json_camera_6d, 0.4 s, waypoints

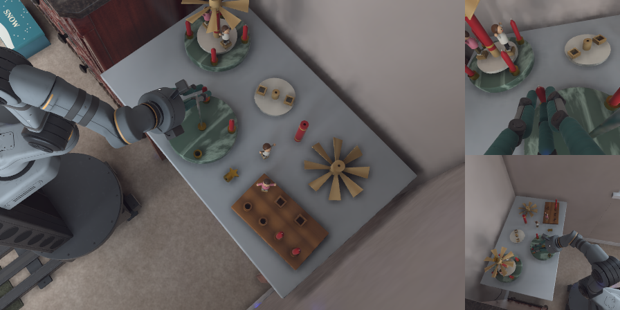R -83 -166 1067, 51 -36 78, 86 22 -46, 17. Camera 1051, 0 -31 -95
{"arm": {"position": [-0.083, -0.166, 1.067], "rotation": [0.003, -0.906, -0.423, 0.861, 0.217, -0.460], "gripper": 0.017}}

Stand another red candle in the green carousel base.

{"arm": {"position": [-0.083, -0.165, 1.076], "rotation": [0.004, -0.907, -0.422, 0.862, 0.217, -0.459], "gripper": 0.011}}
